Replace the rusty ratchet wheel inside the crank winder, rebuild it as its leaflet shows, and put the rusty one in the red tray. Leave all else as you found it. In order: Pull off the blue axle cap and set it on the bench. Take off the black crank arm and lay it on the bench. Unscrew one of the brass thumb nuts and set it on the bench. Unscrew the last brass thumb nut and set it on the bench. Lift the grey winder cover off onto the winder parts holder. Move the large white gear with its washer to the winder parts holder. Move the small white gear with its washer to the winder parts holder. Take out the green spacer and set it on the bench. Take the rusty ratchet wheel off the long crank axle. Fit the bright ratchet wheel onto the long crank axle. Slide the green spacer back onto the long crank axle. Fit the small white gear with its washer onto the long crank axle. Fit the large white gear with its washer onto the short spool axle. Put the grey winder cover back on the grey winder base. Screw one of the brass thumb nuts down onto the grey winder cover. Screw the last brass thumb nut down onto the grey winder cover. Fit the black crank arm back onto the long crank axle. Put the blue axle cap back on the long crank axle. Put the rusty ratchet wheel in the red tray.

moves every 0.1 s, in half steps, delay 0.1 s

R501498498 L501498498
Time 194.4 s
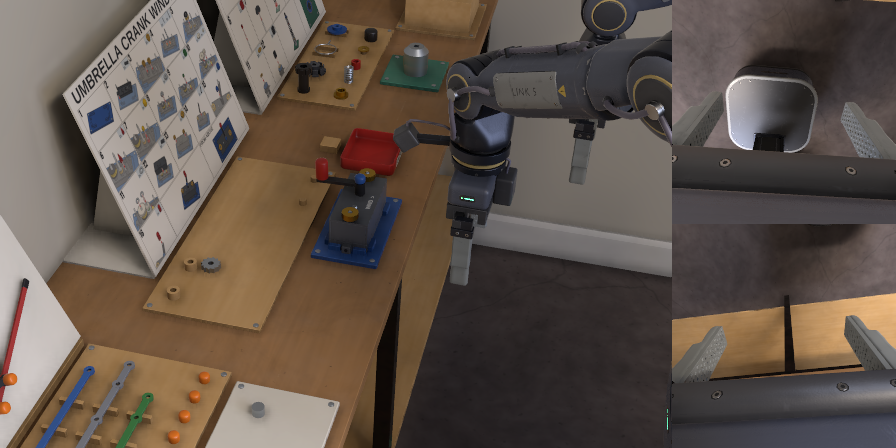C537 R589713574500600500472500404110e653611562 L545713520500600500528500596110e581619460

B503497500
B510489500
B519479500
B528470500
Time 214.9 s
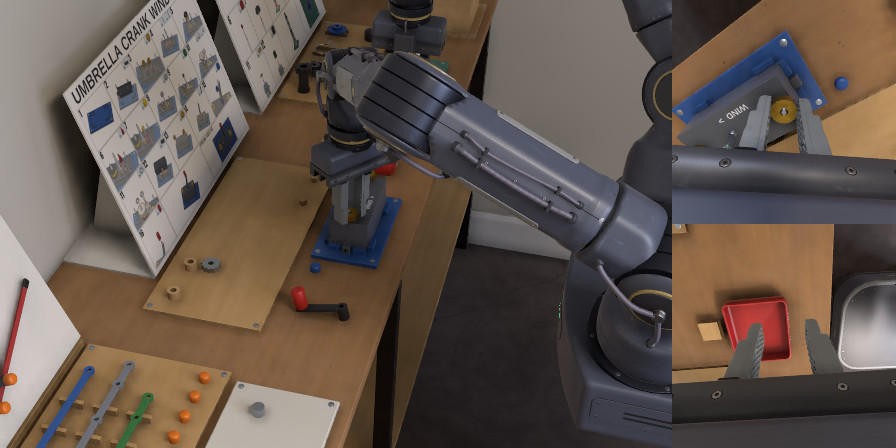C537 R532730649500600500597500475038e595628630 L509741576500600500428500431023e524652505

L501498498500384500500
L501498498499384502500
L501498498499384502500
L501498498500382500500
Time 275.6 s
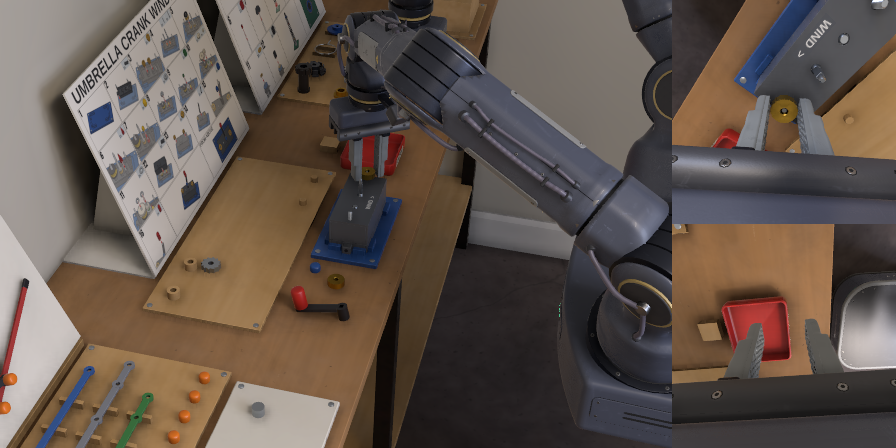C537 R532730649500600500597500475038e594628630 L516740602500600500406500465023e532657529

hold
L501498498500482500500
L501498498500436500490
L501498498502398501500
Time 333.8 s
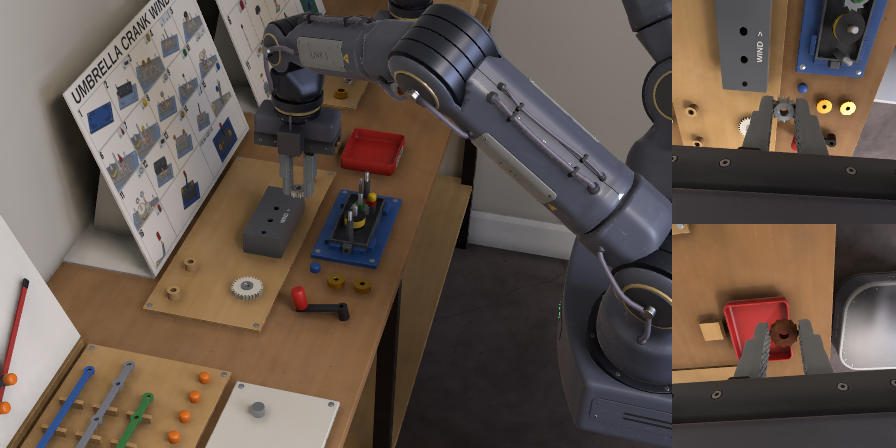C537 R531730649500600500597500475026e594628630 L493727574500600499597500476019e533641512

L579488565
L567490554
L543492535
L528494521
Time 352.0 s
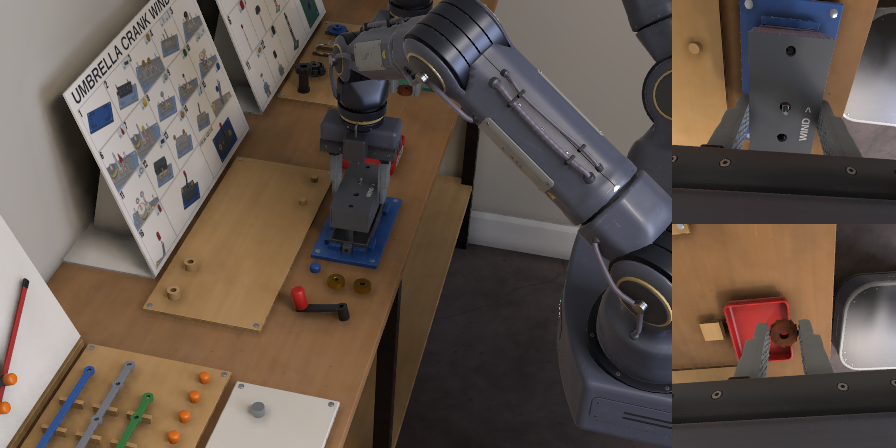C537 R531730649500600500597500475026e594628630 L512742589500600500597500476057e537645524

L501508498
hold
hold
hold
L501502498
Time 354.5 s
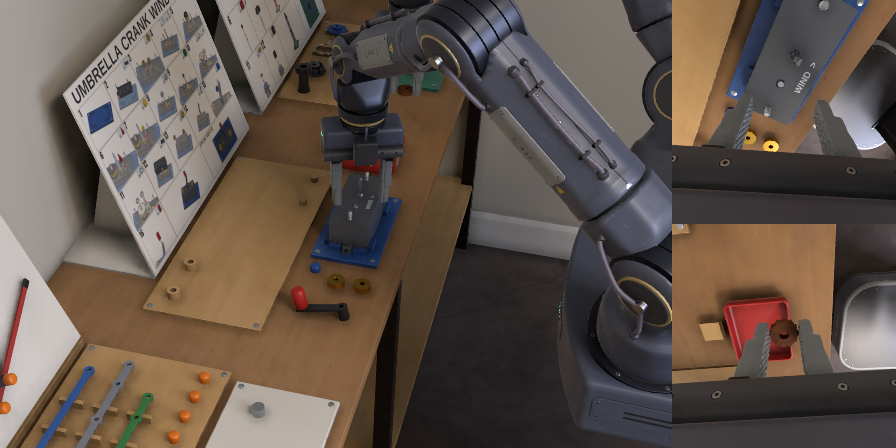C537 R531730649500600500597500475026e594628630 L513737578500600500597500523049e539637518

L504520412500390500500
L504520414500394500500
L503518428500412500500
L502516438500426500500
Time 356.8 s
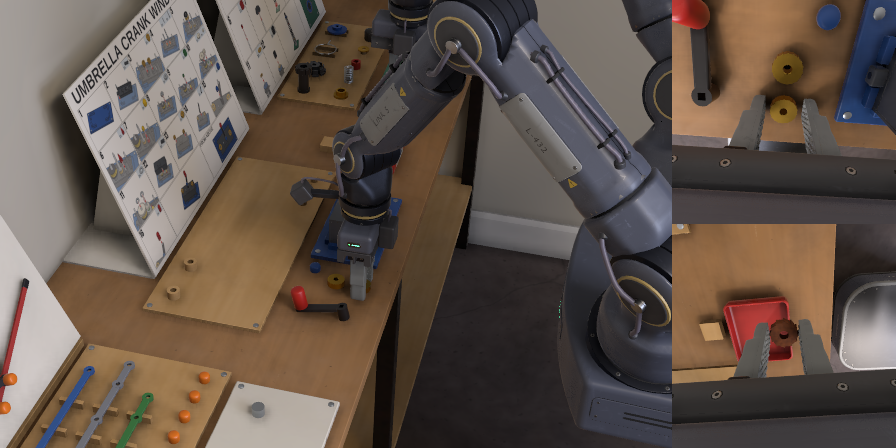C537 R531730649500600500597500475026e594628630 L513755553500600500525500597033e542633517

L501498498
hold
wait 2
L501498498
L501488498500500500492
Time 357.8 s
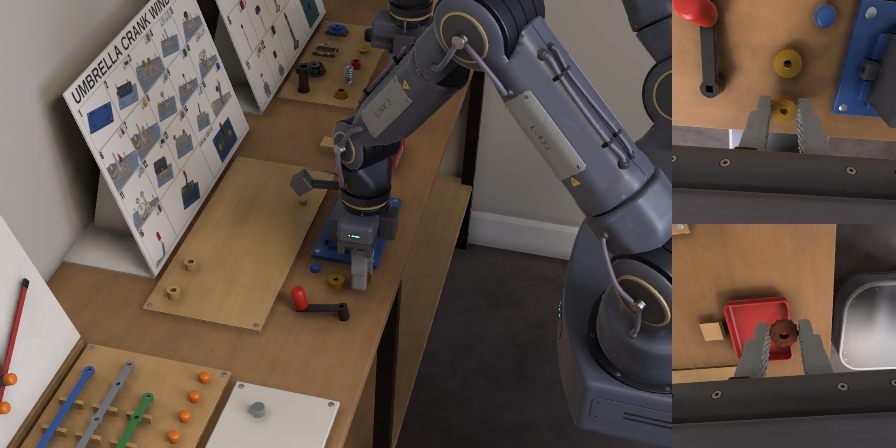C537 R531730649500600500597500475026e594628630 L513750553500600500525500597023e544630514

L500414504500492500500
L501432516500472500500
L502456530500452500500
L503478547500428500500
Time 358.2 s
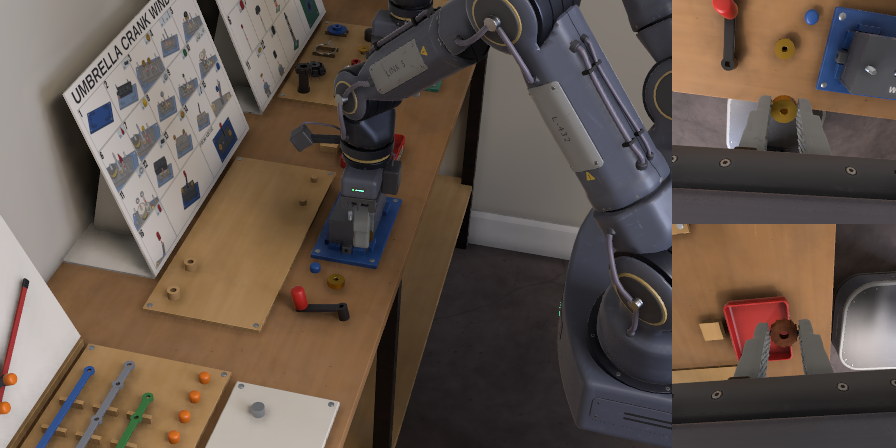C537 R531730649500600500597500475026e594628630 L514733555500600500515500599023e551622509

L503492560500408500500
L505496565500400500500
L505496565500400500500
L505496565502400501500
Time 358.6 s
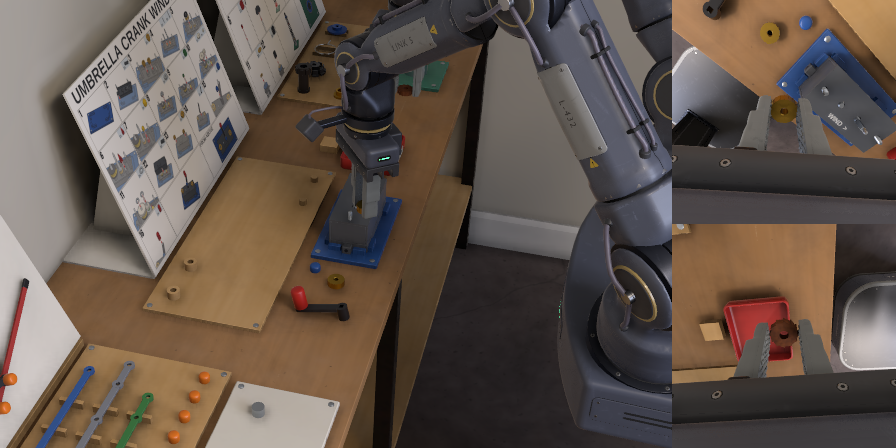C537 R531730649500600500597500475026e594628630 L514730567500600499453501588023e557624521

L504496567502398501500
L505496565502398501500
L505496565500398500500
L505496565500398500500
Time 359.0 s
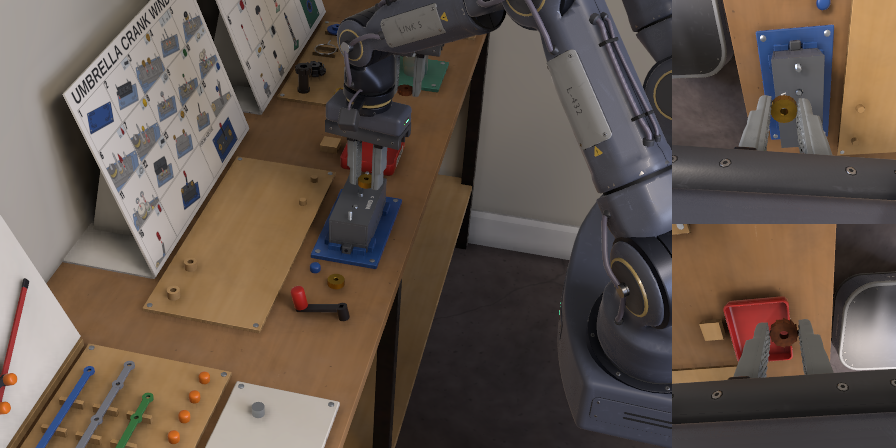C537 R531730649500600500597500475026e594628630 L515729582500600500405500531023e563630535

L504496563500402500500
L503496555501412503500
L502496548501422503500
L503498533500444500500
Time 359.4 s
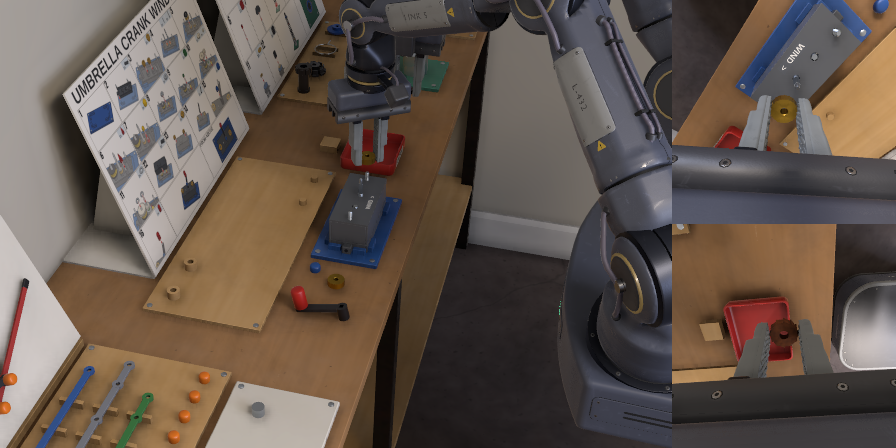C537 R531730649500600500597500475026e594628630 L515729596500600500408500460023e568639546

L503498517500466500500e510526523
L501498507e513518518
L504498502502496501500
L501498498
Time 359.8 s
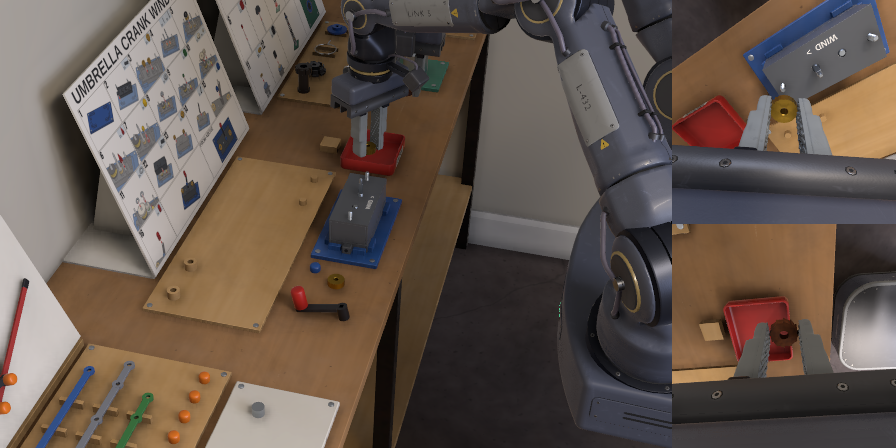C537 R531730649500600500597500475026e594628630 L515728602500600500424500435023e571644552

hold
L499500497
L502510496
L502522496
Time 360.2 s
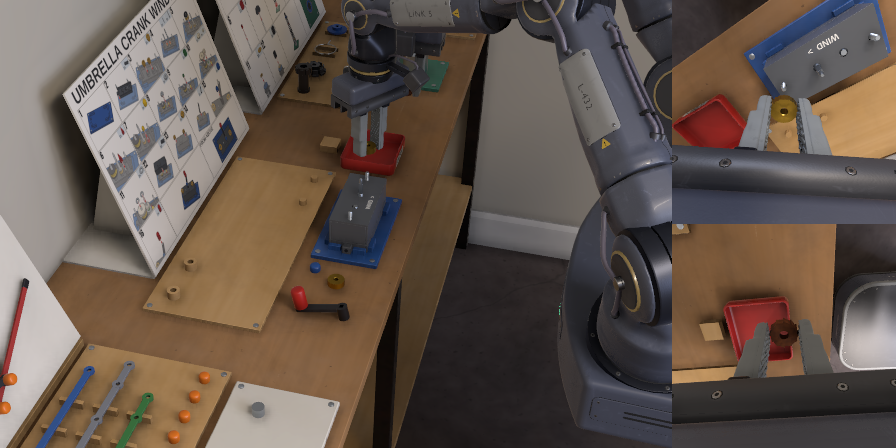C537 R531730649500600500597500475026e594628630 L515729602500600500424500435023e571644552

L502534496
L501540498
L501532498
L501520498
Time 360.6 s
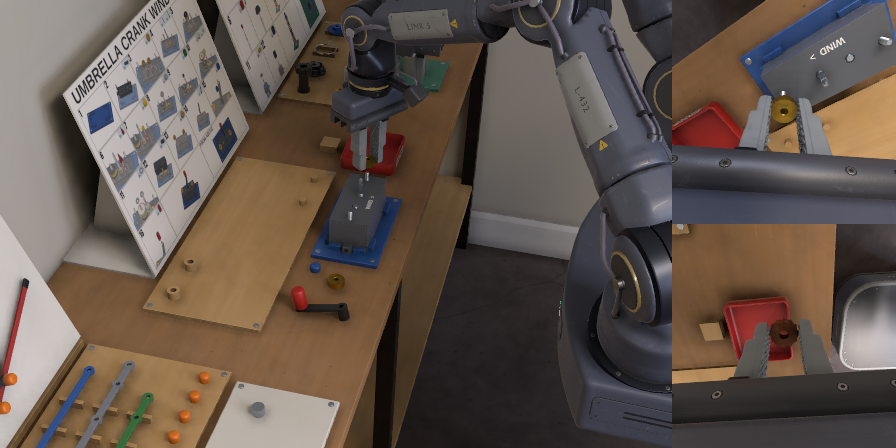C537 R531730649500600500597500475026e594628630 L515735602500600500424500435023e570647553

L501508498
L502502496
hold
hold
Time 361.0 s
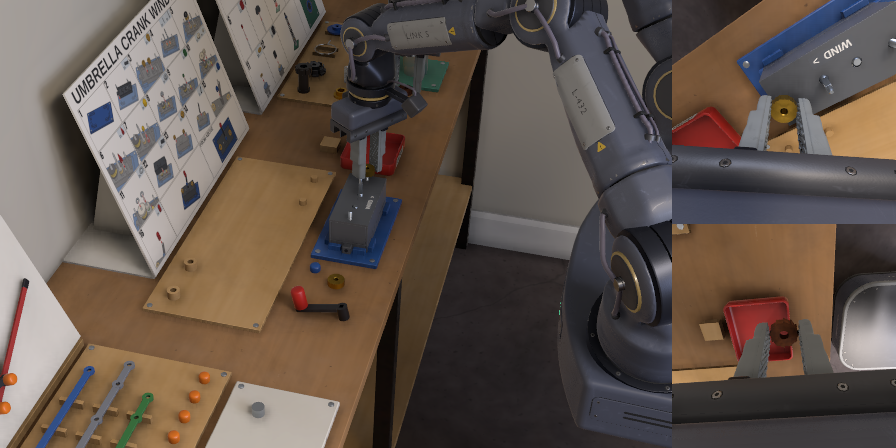C537 R531730649500600500597500475026e594628630 L515739602500600500424500435023e570648554

L501500498
L501504498
L501504498
L501504498500508500500
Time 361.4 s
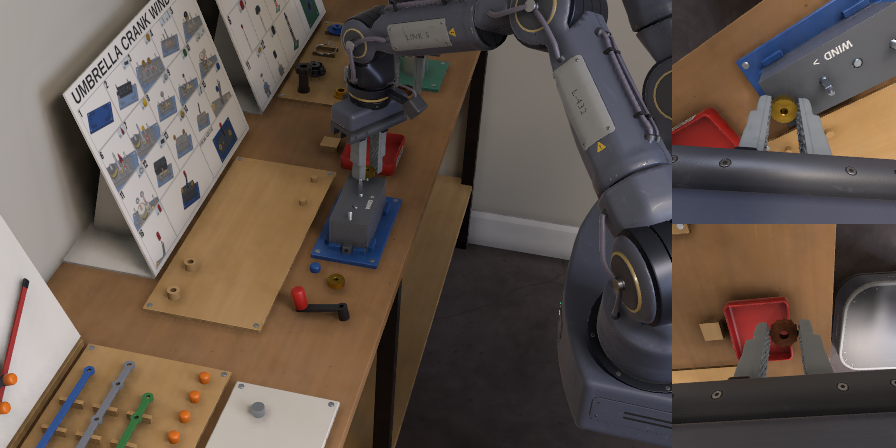C537 R531730649500600500597500475026e594628630 L515739602500600500424500435023e570649554

L501502498500548500500
L501500498500592500500
L501500498500612500500
L501500498500618500500
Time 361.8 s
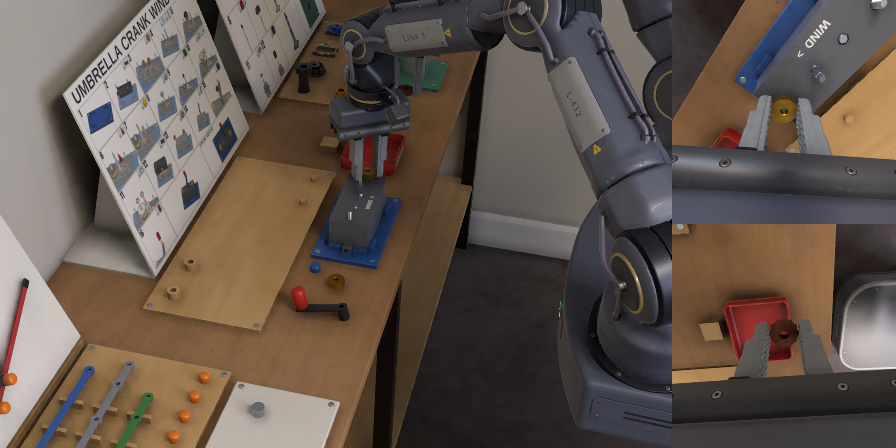C537 R531730649500600500597500475026e594628630 L515740602500600500403500476023e567648553

L501500498501618498500
L501500498501618498500
L503500499500620500500
L504500497500618500500
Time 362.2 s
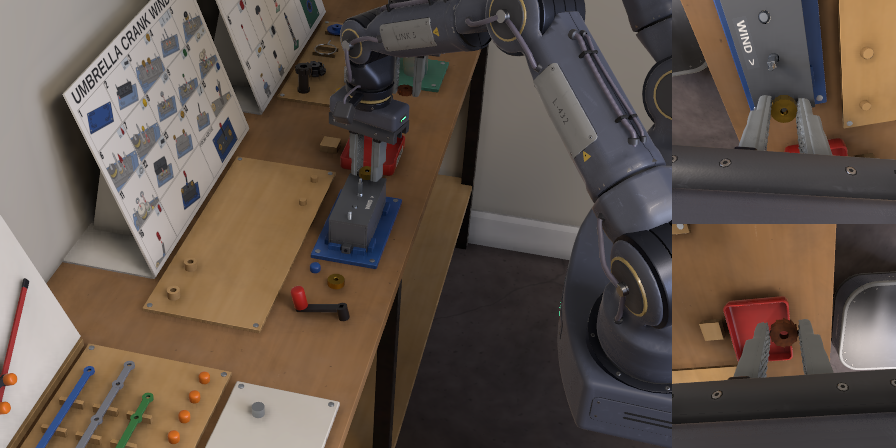C537 R531730649500600500597500475026e594628630 L515740602500600500420500561023e562646549

L504500497500616500500
L502500496500616500500
L502500496498616499500
L502500496498614499500
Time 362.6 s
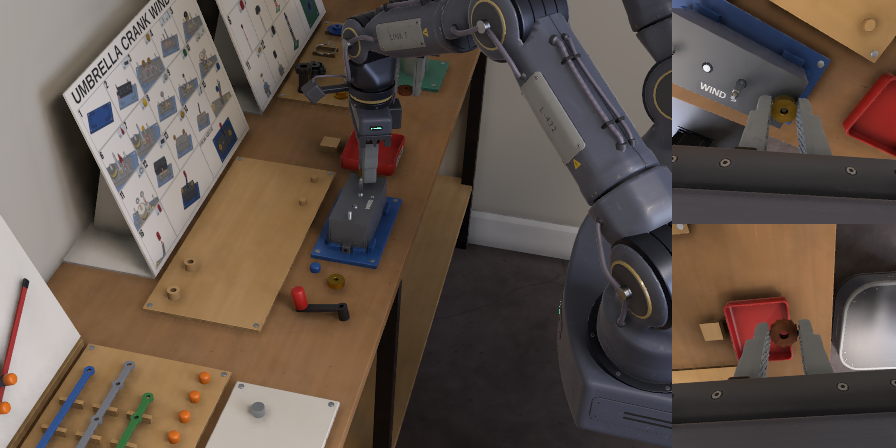C537 R531730649500600500597500475026e594628630 L516740602500600500496500600023e556645544

L502500496500618500500
L502500496500618500500
L502500496498618499500
L502500496498618499500
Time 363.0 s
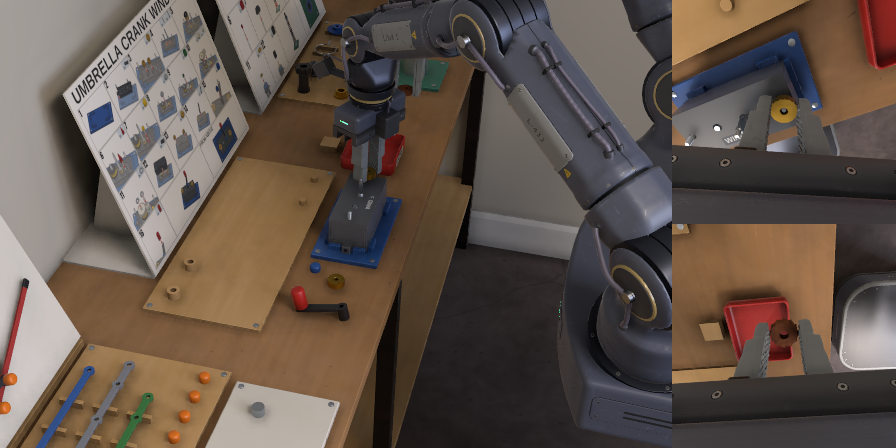C537 R531730649500600500597500475026e594628630 L516740602500600500575500566023e550646541

L502500496500616500500
L500500496500616500500
L500500496500618500500
L500500496500616500500
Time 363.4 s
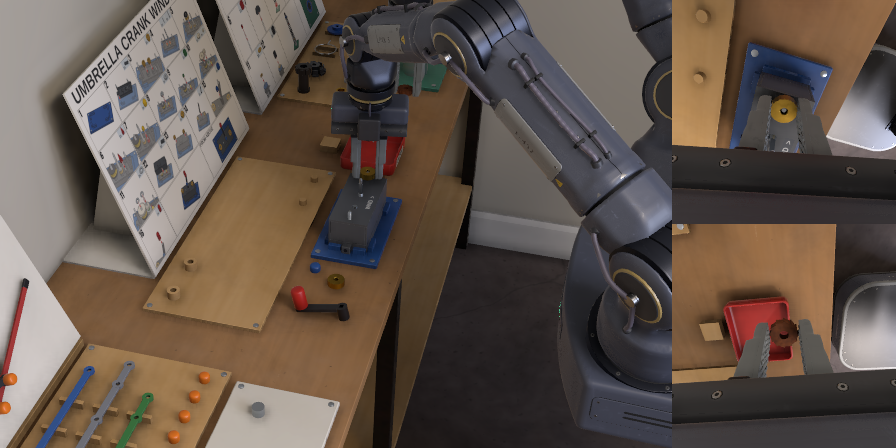C537 R531730649500600500597500475026e594628630 L516740602500600500599500484023e545647537

L500500496500616500500
L499500497500616500500
L502500496500618500500
L502500496500616500500
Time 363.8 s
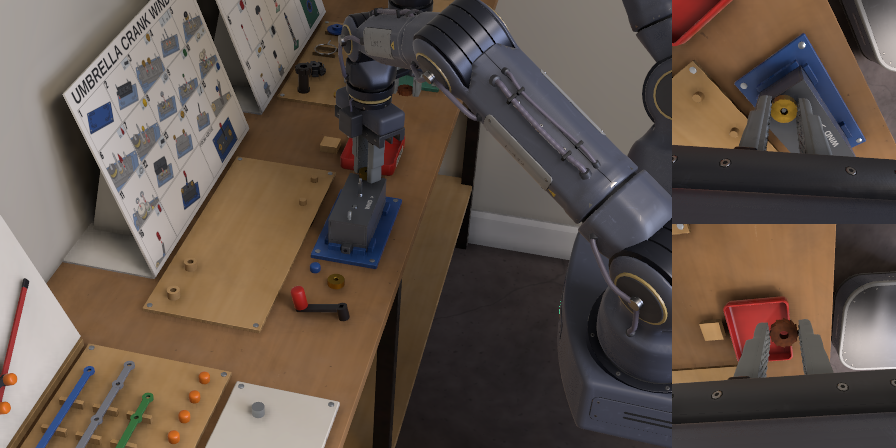C537 R531730649500600500597500475026e594628630 L516740602500600500551500414023e540650534

L501500498500620500500
L501500498500616500500
L501500498500616500500
L501500498500616500500
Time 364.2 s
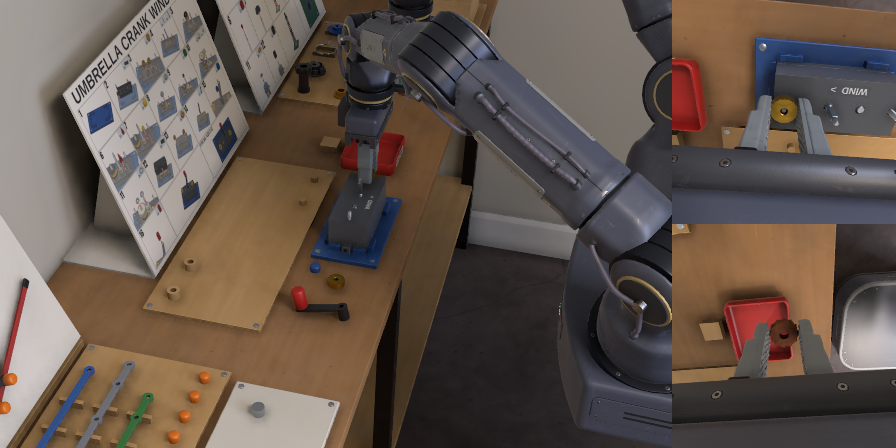C537 R531730649500600500597500475026e594628630 L516740602500600500465500407023e536653531

L501500498500616500500
L501500498500608500500
L501500498500566500500
hold
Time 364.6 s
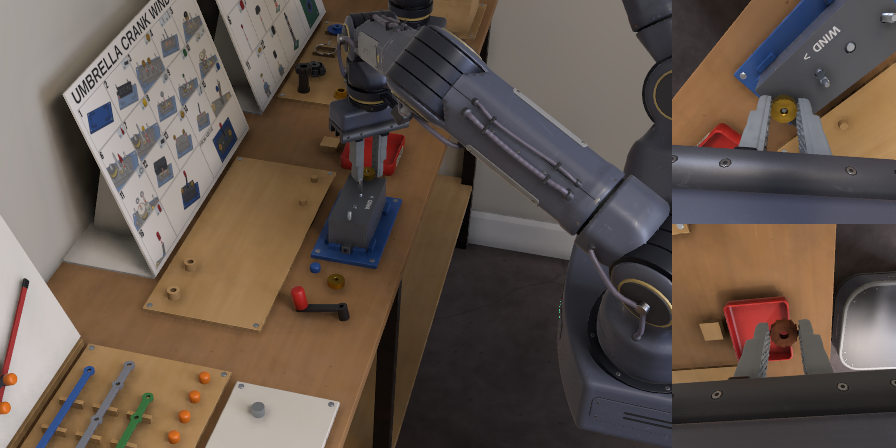C537 R531730649500600500597500475026e594628630 L515740602500600500408500461023e532657529

L501500498500504500500
hold
hold
L501500498502500501510
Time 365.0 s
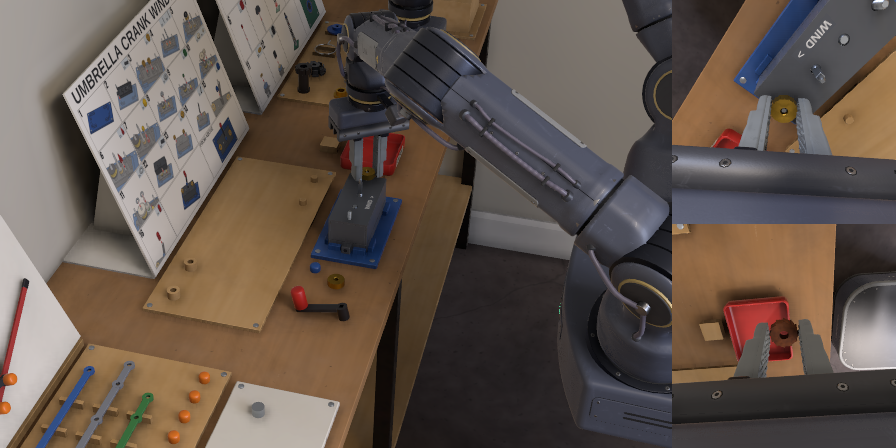C537 R531730649500600500597500475026e594628630 L515740602500600500406500465023e532657529

L501500498502500501509
hold
hold
L501496498500492500500
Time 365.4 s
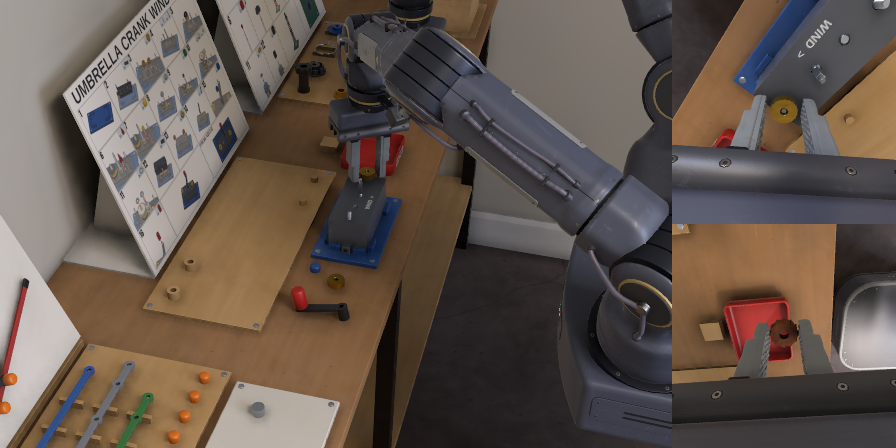C537 R531730649500600500597500475026e594628630 L515740602500600500406500465032e532657529

L501496498500450500500
L501498498500406500500
L503498499500386500500
L503498499500384500500
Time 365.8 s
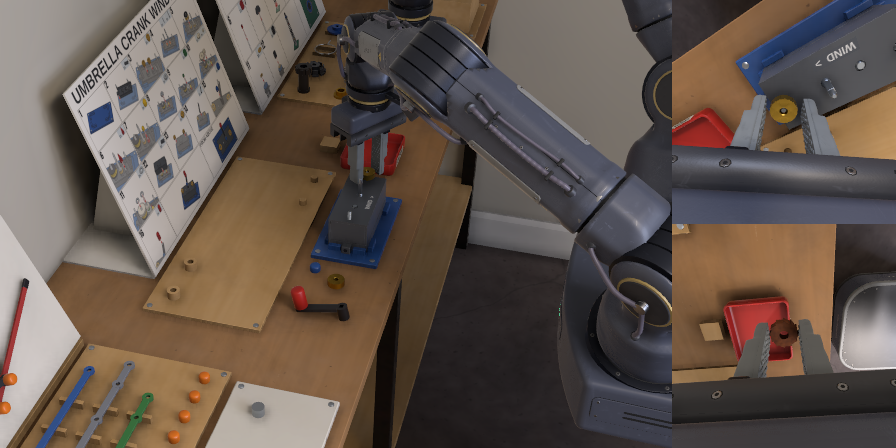C537 R531730649500600500597500475026e594628630 L515740602500600500432500427032e533655530

L502498496500382500500
L502498496500382500500
L501496498500386500500
L501496498500382500500
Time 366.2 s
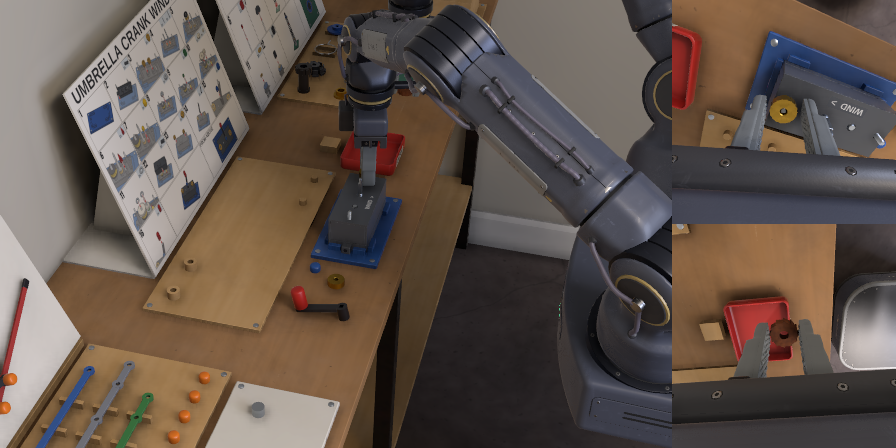C537 R531730649500600500597500475026e594628630 L516740602500600500513500401032e537652532

L501498498500380500500
L502500496500382500500
L501498498500384500500
L501498498500382500500
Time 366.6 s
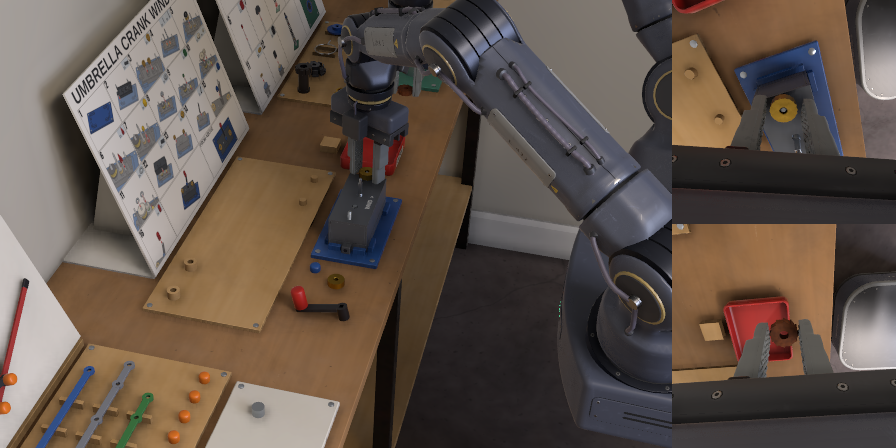C537 R531730649500600500597500475026e594628630 L515740602500600500585500447032e542649535

L501498498500380500500
L502498496500382500500
L502498496500384500500
L501498498500384500500
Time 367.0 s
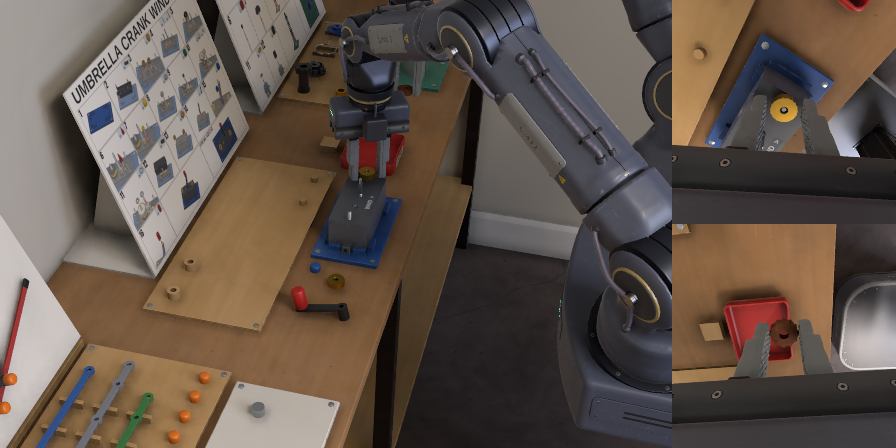C537 R531730649500600500597500475026e594628630 L515740602500600500595500533032e547647538

L501498498500382500500
L501500498500382500500
L502500496500380500500
L503498499500382500500
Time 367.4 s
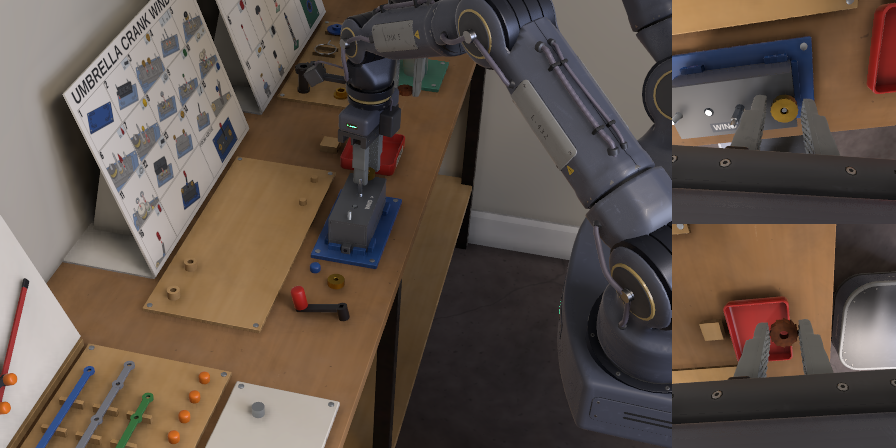C537 R531730649500600500597500475026e594628630 L515740602500600500534500594032e552646542

L501498498500384500500
L501498498500382500500
L502498496500382500500
L502498496500384500500
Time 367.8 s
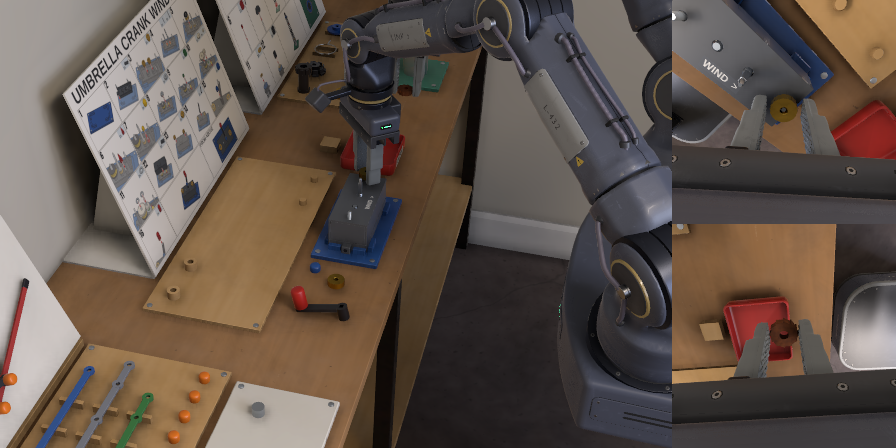C537 R531730649500600500597500475026e594628630 L515740602500600500449500586032e558646546

L502500496500382500500
L501498498500386500500
L501498498500384500500
L501498498499380502500
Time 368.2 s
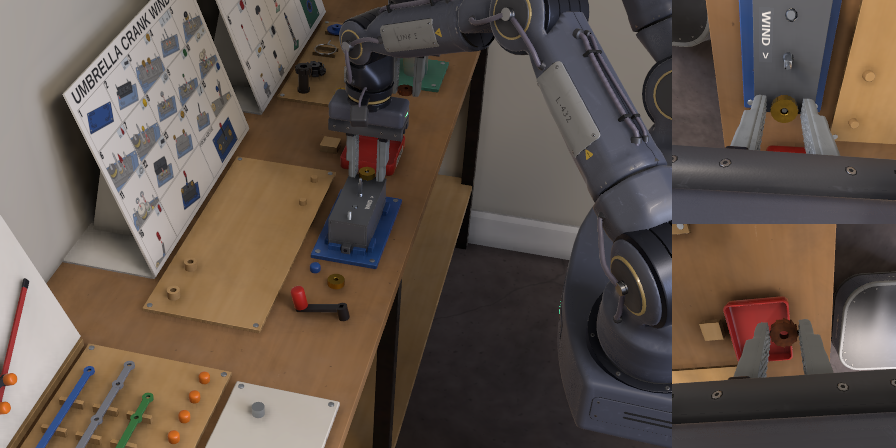C537 R531730649500600500597500475026e594628630 L515740602501600500401501516032e563647550

L501500498499382502500
L503498499502394501500
L502498496502432501500
L501498498500474500500
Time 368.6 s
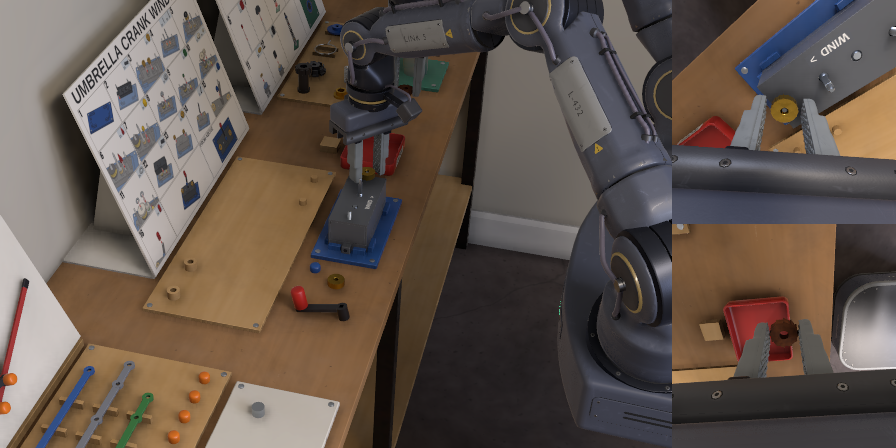C537 R531730649500600500597500475026e594628630 L516740602500600500421500439032e568649553

hold
hold
L502498496500500500486
hold
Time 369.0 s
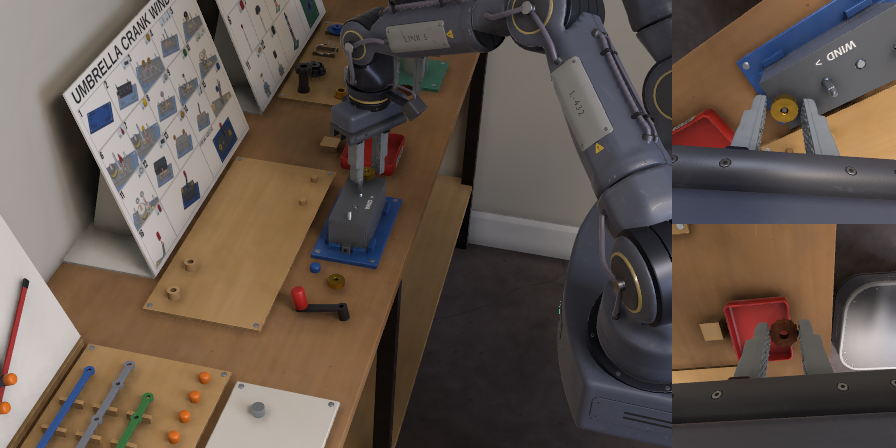C537 R531730649500600500597500475026e594628630 L515740602500600500424500435032e569649554

hold
hold
L501498498502508501500
L501498498502550501494
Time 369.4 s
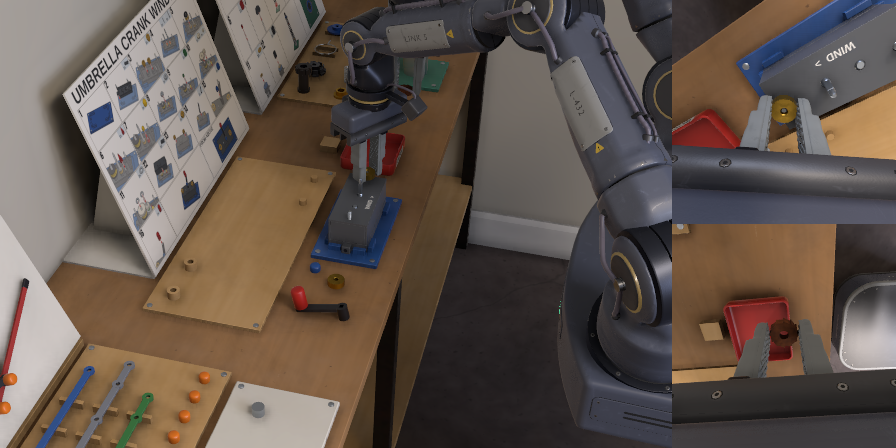C537 R531730649500600500597500475026e594628630 L516740602500600500424500435022e569649554

L501498498500594500500
L501498498500614500500
L501498498500616500500
L501498498500620500500
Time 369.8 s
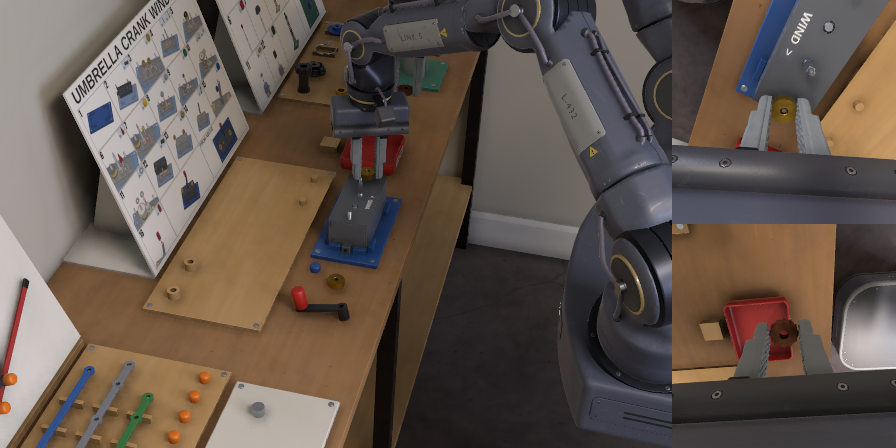C537 R531730649500600500597500475026e594628630 L516740602500600500400500497021e566647551

L501498498500620500500
L502498496500618500500
L502498496501616498500
L502498496501618498500
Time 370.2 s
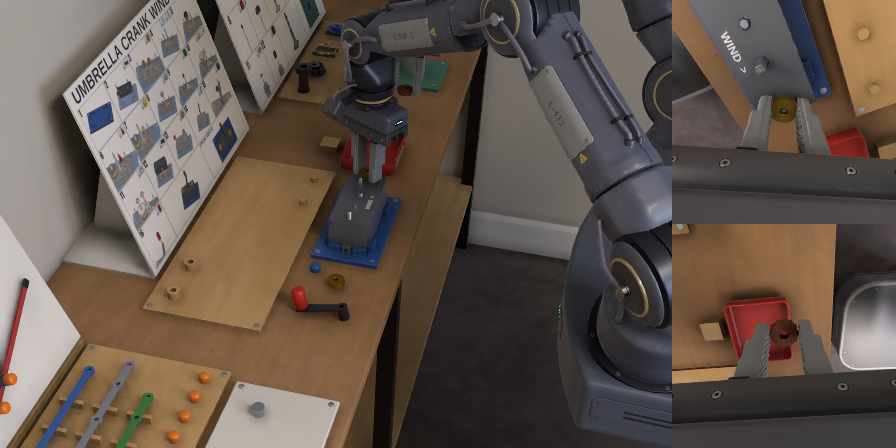C537 R531730649500600500597500475026e594628630 L516740602500600500435500576021e560646547

L501498498500618500500
L502498496500618500500e478502486
L502498496501618498500
L502498496500616500500
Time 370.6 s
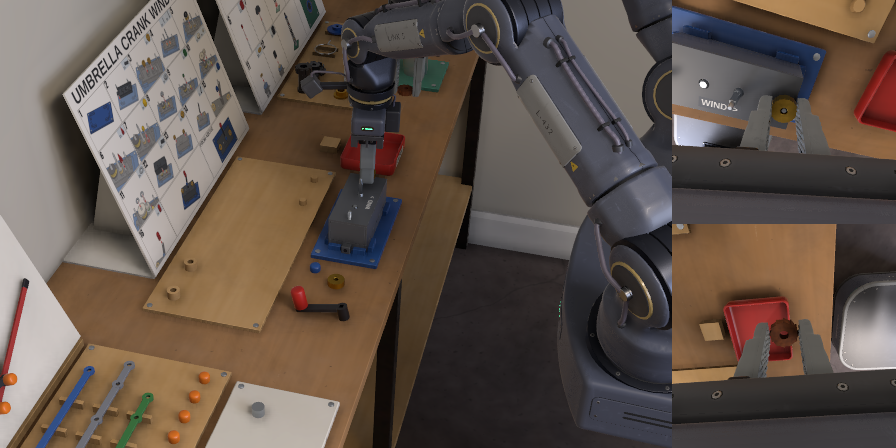C537 R531730649500600500597500475026e594628630 L516740602500600500518500598021e555645544

L502498496500618500500
L502500496500616500500
L502500496500616500500
L502498496500618500500
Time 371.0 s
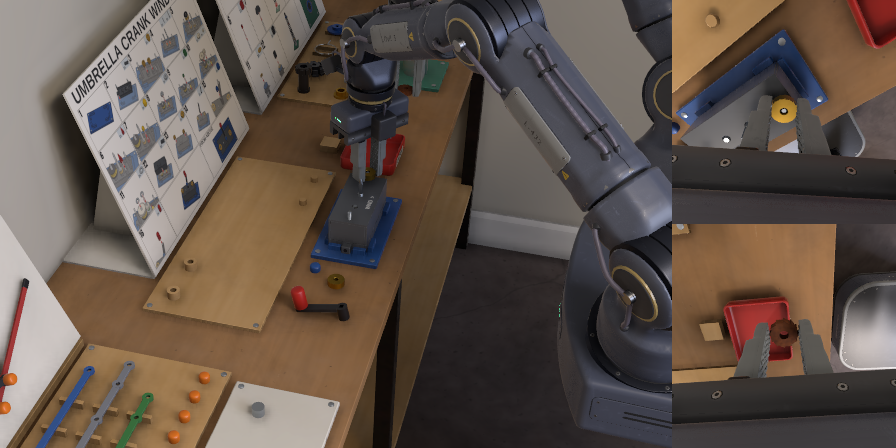C537 R531730649500600500597500475026e594628630 L516740602500600500588500548021e549646540

L500498496500616500500
L500498496500616500500
L500500496500616500500
L502500496498616499500
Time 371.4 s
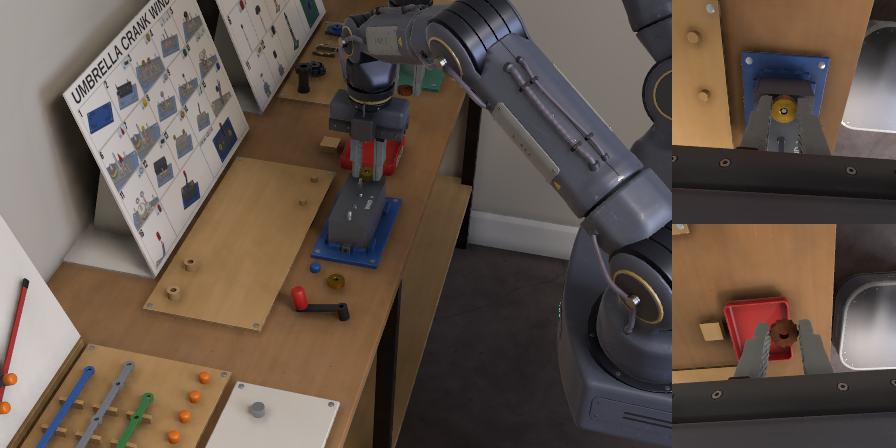C537 R531730649500600500597500475026e594628630 L515740602500600500593500463021e544648536

L502500496499618502500
L502498496500616500500
L500498496500618500500
L499500497500616500500
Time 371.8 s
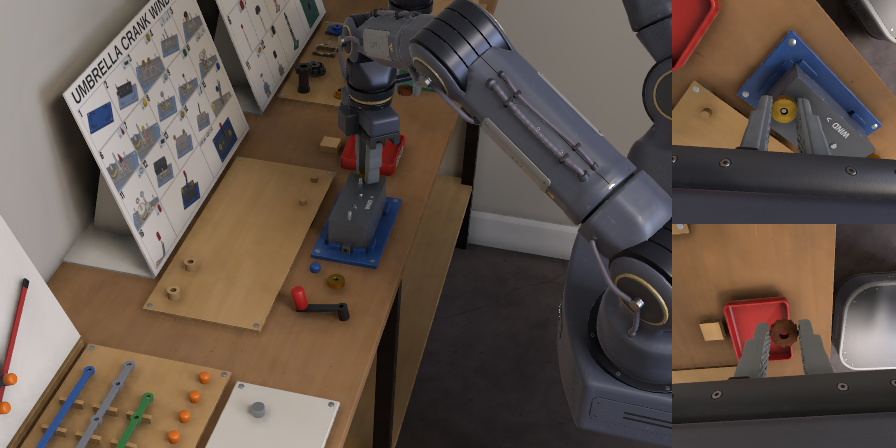C537 R531730649500600500597500475026e594628630 L516740602500600500530500404021e539651533

L502500496500616500500
L501498498500620500500
L501498498500620500500
L501498498500616500500
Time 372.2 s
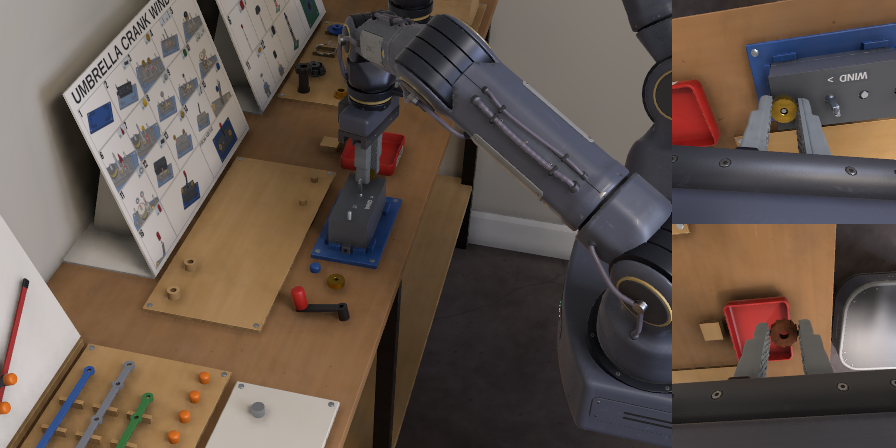C537 R531730649500600500597500475026e594628630 L515740602500600500446500416021e535654531

L501498498500610500500
L501498498500570500500
L501498498500524500500
hold
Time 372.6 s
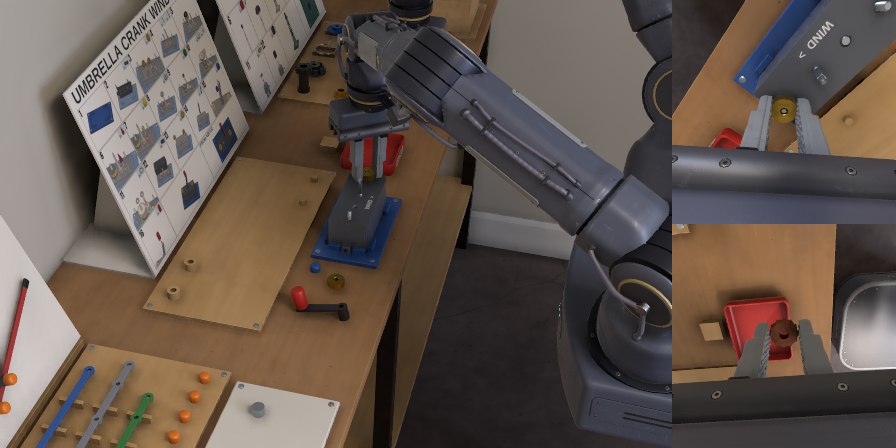C537 R531730649500600500597500475026e594628630 L515740602500600500406500465021e532657529

hold
L501498498500500500511
hold
hold
hold
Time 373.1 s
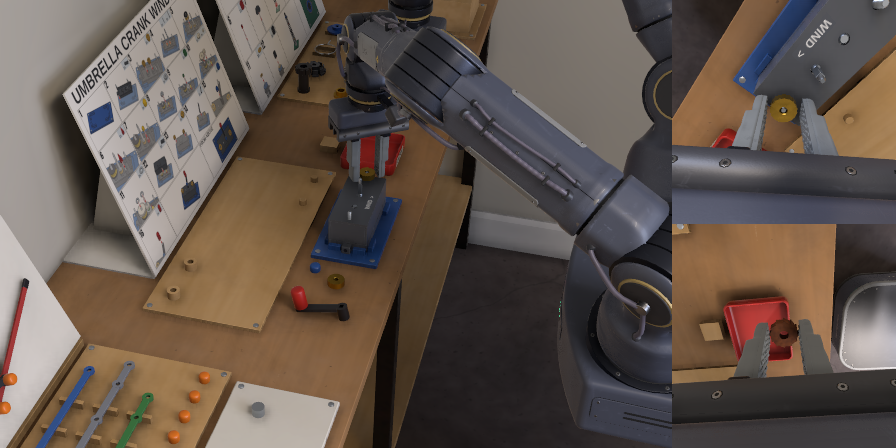C537 R531730649500600500597500475026e594628630 L515740602500600500406500465032e532657529

L504500497500474500500
L502500496500428500500
L502498496502394501500
L501496498502384501500
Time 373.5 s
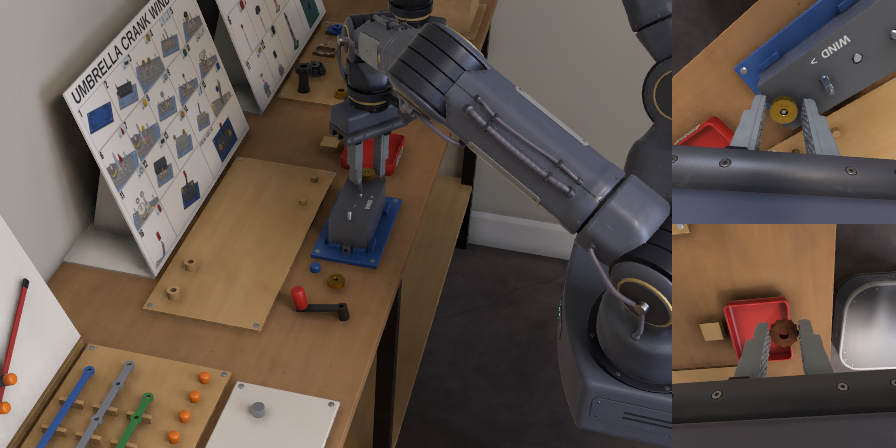C537 R531730649500600500597500475026e594628630 L515741602500600500424500435032e533656530

L501498498500382500500
L501498498500382500500
L501498498500382500500
L502498496500386500500
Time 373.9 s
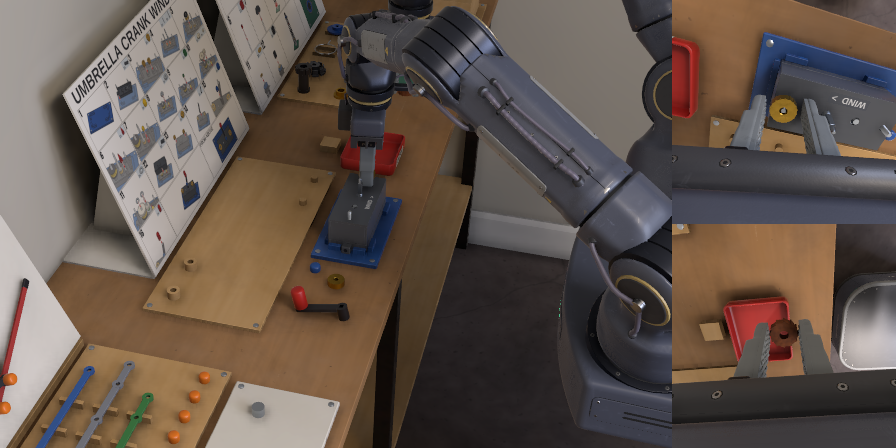C537 R531730649500600500597500475026e594628630 L515740602500600500502500400032e537652532

L501498498500382500500
L501498498500380500500
L501498498500384500500
L502498496500382500500
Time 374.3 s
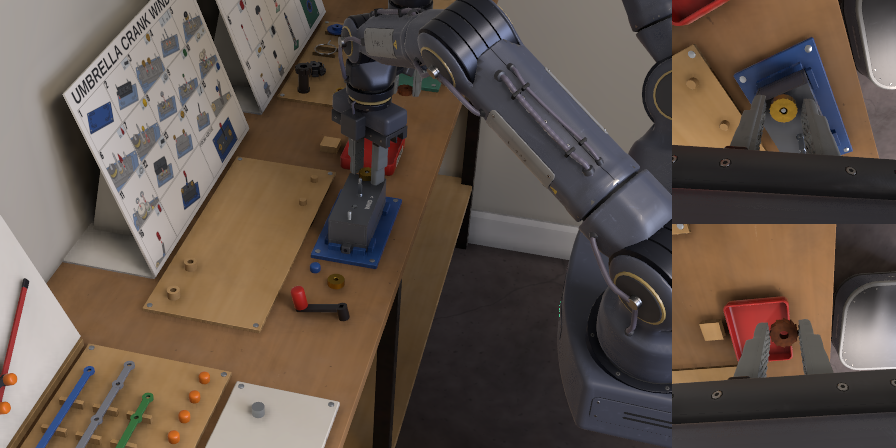C537 R531730649500600500597500475026e594628630 L515740602500600500579500439032e541649535

L504498497500382500500
L501498498500384500500
L501498498500384500500
L501498498500384500500
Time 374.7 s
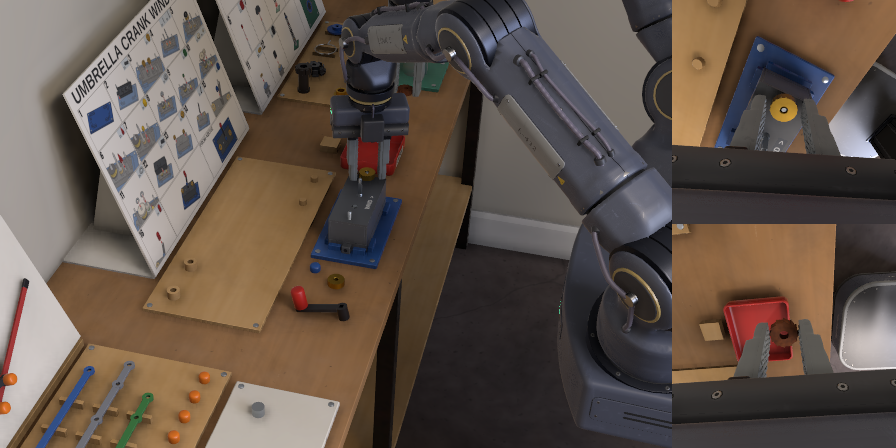C537 R531730649500600500597500475026e594628630 L515740602500600500598500522032e546647538

L502500496500382500500
L501500498500384500500
L503498499500384500500
L501498498500382500500
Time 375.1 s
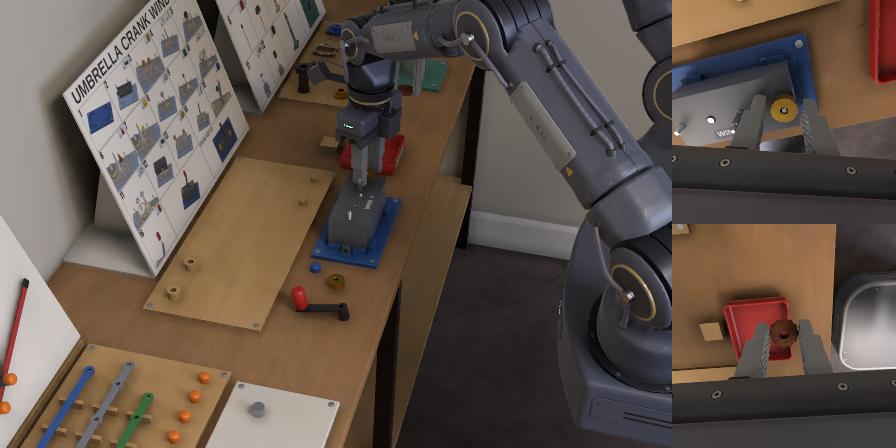C537 R531730649500600500597500475026e594628630 L515740602500600500545500589032e552646542

L502498496500380500500
L502498496500384500500
L502498496500382500500
L501498498500384500500
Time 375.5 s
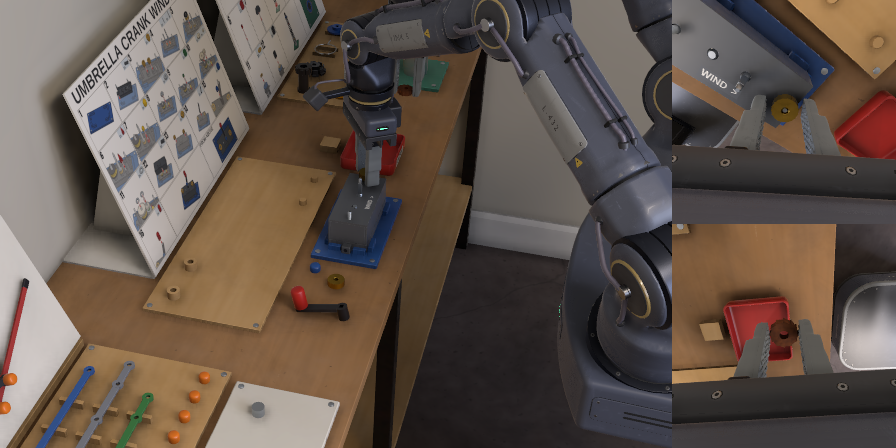C537 R531730649500600500597500475026e594628630 L516740602500600500458500591032e557646546

L501498498500384500500
L501498498500384500500
L501498498501382503500
L501498498501382503500
